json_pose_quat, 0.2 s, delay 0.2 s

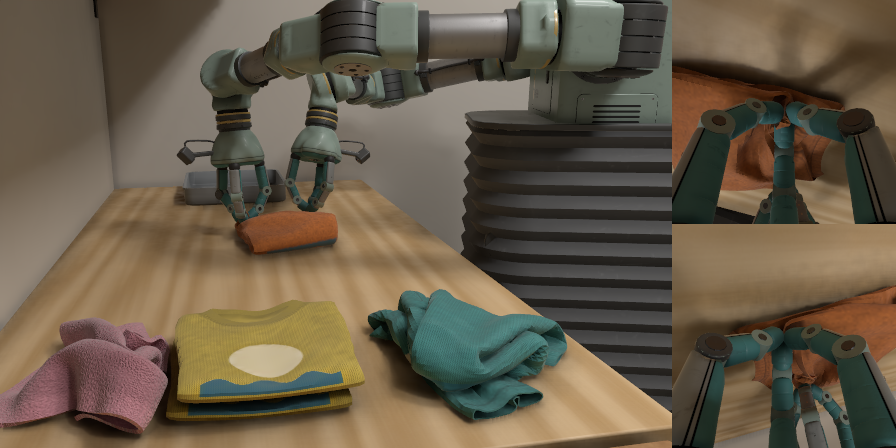R 515 33 38, 11 32 -94, 16 93 34, 0, tips 0 -9 143, 6 5 143, -4 0 141. L 615 109 37, -10 8 -99, 90 -41 -12, 3, tips 0 10 144, 8 -4 144, -8 -4 143. Base. Camera 323 1147 289, 12 -96 -24, -99 -12 0
{"right": {"position": [0.515, 0.033, 0.038], "rotation": [0.042, 0.089, 0.981, 0.168], "gripper": 0.000, "thumb": [0.000, -0.009, 0.143], "index": [0.006, 0.005, 0.143], "middle": [-0.004, 0.000, 0.141]}, "left": {"position": [0.615, 0.109, 0.037], "rotation": [0.060, -0.839, -0.540, 0.019], "gripper": 0.003, "thumb": [0.000, 0.010, 0.144], "index": [0.008, -0.004, 0.144], "middle": [-0.008, -0.004, 0.143]}, "base": [0.000, 0.000, 0.000]}

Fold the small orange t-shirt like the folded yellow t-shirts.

{"right": {"position": [0.518, 0.027, 0.036], "gripper": 0.026, "thumb": [0.000, 0.014, 0.127], "index": [-0.022, -0.012, 0.117], "middle": [0.021, -0.012, 0.119]}, "left": {"position": [0.619, 0.102, 0.036], "gripper": 0.000, "thumb": [0.000, 0.002, 0.140], "index": [-0.004, 0.002, 0.136], "middle": [0.005, 0.003, 0.136]}}
